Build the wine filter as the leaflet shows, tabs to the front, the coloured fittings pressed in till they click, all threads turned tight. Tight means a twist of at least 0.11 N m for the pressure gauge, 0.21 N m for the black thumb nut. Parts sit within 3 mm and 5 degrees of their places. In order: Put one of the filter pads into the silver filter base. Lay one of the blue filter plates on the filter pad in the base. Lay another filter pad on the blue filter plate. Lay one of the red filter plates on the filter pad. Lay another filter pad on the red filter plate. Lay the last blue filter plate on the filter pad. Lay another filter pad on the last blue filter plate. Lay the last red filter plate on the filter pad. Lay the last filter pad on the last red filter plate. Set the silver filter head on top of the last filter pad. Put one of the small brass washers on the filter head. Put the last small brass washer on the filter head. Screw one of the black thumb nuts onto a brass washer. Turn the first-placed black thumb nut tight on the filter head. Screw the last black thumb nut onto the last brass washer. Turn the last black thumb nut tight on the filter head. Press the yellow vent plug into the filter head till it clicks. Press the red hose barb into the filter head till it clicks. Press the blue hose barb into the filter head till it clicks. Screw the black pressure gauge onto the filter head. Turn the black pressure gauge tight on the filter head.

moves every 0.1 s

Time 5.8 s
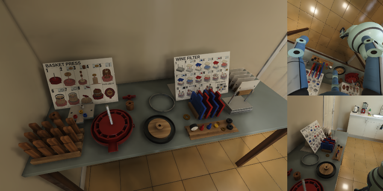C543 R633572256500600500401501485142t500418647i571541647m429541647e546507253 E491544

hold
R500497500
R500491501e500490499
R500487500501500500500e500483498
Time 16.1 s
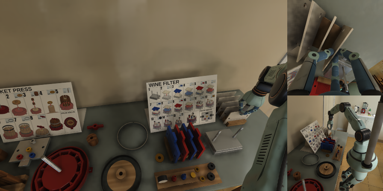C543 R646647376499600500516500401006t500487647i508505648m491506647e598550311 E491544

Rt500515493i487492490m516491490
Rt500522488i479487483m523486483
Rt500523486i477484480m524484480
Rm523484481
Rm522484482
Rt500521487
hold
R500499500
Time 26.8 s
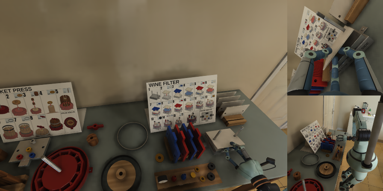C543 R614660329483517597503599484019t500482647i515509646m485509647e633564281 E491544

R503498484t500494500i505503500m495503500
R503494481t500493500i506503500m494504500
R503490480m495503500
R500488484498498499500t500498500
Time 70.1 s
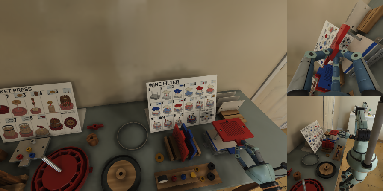C543 R614643323484495599496600505005t500485645i506506642m496507643e635560274 E491544

R500505500
R500505500
R500505500
R500505500
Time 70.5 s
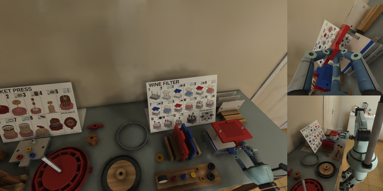C543 R614645323484495599496600505005t500485645i506506642m496507643e636563274 E491544

R499504500
hold
R500500500
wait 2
R500502500500500501500
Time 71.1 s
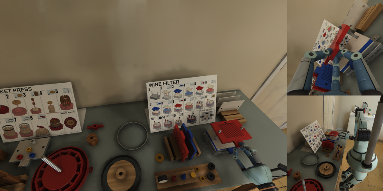C543 R614646323484495599496600504005t500485645i506506642m496507643e636564275 E491544

R500506500499500500500
R501511500497500499500
R501515500495500499500
R500516500495500500500
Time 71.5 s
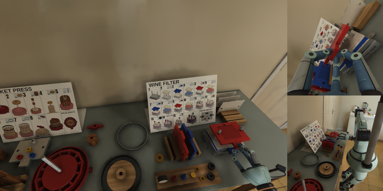C543 R614651323484500599496600500005t500485645i506506642m496507643e637566275 E491544

R500514500495500500500
R500510500
R500505500
R500501500499500500500
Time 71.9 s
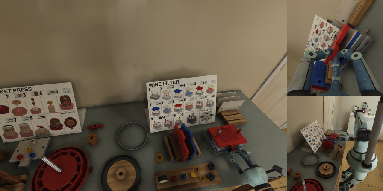C543 R614656323484504599496600495005t500485645i506506642m496507643e637568275 E491544

R500500500
hold
hold
Rt500522488i479486483m521485482
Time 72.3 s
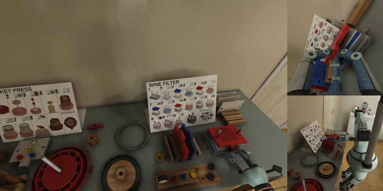C543 R614656323484505599496600494005t500485645i506506642m496507643e637567275 E491544

Rt500508496i492495495m508494495
Rt500499500i501500500m499500500
Rt500497500i503501500m497502500
Rt500496500i504502500m496502500
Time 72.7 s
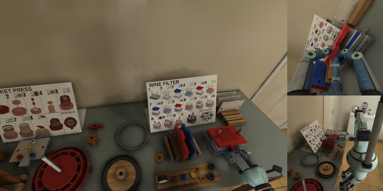C543 R614656323484505599496600494010t500482646i508508643m494508643e637567275 E491544

hold
Rt500499499
Rt500501499
Rt500501500
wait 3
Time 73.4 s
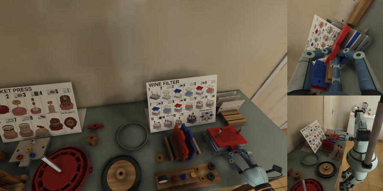C543 R614656323484505599496600494015t500481645i510509643m491510643e637568275 E491544

R501500497
R501499493m499499500
R502498488
R502497484t500502500i499499500m501498500
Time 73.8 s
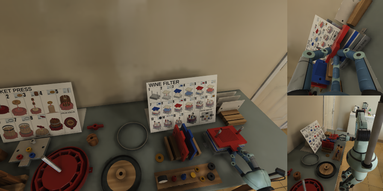C543 R615655320484505599496600494015t500481645i511509643m491510644e638567272 E491544

R503494481
R504490480t500501500i501500501m498500500
R505487485499498500500t500498501i504501502m494502502
R507484491497496500500i506501503m492502503
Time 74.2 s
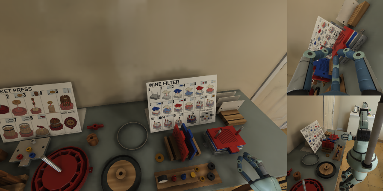C543 R617651312483506598496600493017t500481646i512509644m488509644e639562262 E491544

R512482500493491501500t500497501i506501502
R516480509490487502500m496501501
R521477518484484502500i503501501
R523475525480482502500m498500500
